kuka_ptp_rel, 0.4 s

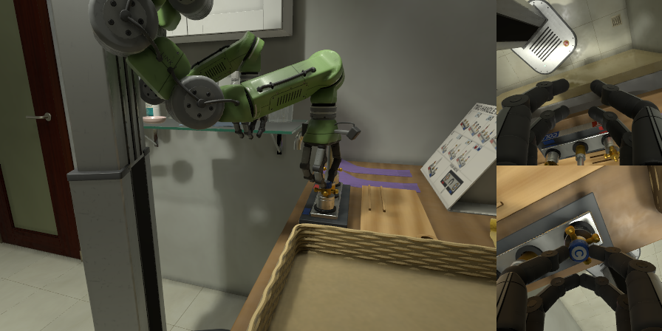R joints -19 -31 58 79 129 136 -74, 389 -89 114, 0 0 -100, -74 -67 0, 19, tips 18 -17 145, 18 17 146, -18 6 141, -18 -5 141. L joints -10 -59 55 122 73 -163 -52, 243 170 191, 0 0 -100, 70 71 0, 24, tips 18 20 147, 18 -20 147, -18 -20 147, -18 20 147. Torso joints 843. Base. Camera 155 -793 345, 8 96 -26, 100 -9 -1

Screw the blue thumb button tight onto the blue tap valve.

R: PTP_REL {A1 0.33, A2 7.88, A3 -9.08, A4 3.43, A5 -3.34, A6 4.57, A7 46.30}
R: GRIP(3.9)
R: SET_thumb({thumb_x -0.1, thumb_y 1.1, thumb_z 0.0})
R: SET_index({index_x 0.0, index_y -1.8, index_z -0.5})
R: SET_ring({ring_x 0.0, ring_y 1.2, ring_z 0.2})
L: GRIP(24.0)
